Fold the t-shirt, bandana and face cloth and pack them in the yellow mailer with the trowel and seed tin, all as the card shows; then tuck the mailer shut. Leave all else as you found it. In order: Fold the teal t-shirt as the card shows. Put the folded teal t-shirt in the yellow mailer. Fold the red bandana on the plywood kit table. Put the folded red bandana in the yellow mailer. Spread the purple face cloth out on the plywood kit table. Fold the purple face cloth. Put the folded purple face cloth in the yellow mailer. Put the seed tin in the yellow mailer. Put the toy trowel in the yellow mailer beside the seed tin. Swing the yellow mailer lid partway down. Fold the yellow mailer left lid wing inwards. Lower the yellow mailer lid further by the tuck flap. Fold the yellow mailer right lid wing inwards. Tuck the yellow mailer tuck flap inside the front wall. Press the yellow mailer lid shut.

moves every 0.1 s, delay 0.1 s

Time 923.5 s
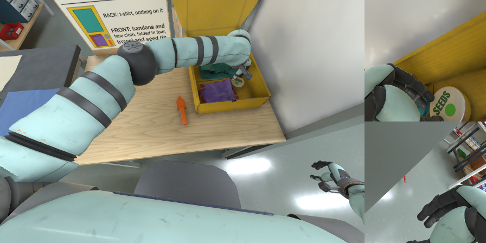C567 R628636255500600499557501582030t513518605i518561606m503561606e595580165 L558607352500600500424500435020t513477604i518444605m504444605e472551311 E507555

hold
hold
hold
L499499498t500506500i500494500m500493500
L500499498t500512500i500488500m500488500
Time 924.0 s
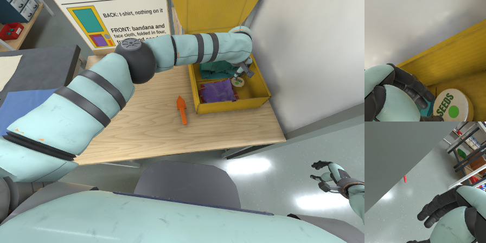C567 R628636255500600499557501582030t513518605i518561606m503561606e595580165 L558606352500600500424500435021t513478604i518444605m504444605e472550311 E507555

L501499498500499499500t500516500i500484500m500484500
L501500498500498499500t500518500i500482500m500483500
L501501498500498500500t500514500m500487500
L501501498t500508500
